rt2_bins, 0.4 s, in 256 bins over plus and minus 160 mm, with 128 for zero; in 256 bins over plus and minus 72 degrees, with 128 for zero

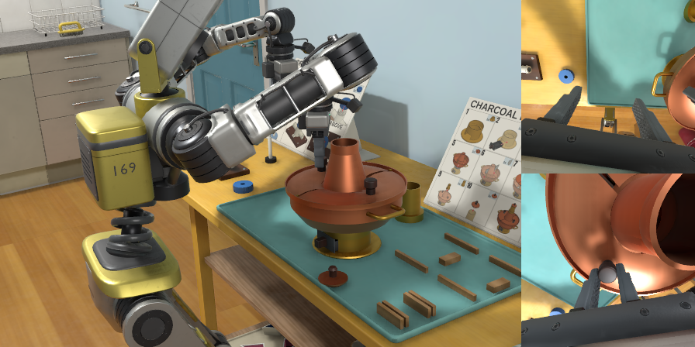R 391 -24 186, 0 0 -100, -54 -84 0, 25. L 401 176 269, 0 0 -100, -10 -100 0, 79. Base. Camera -314 -1312 712, 37 86 -35, 91 -42 -6

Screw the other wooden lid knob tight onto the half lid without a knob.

0 132 129 128 128 128 128 218 128 128 128 128 128 128 73 128 128 128
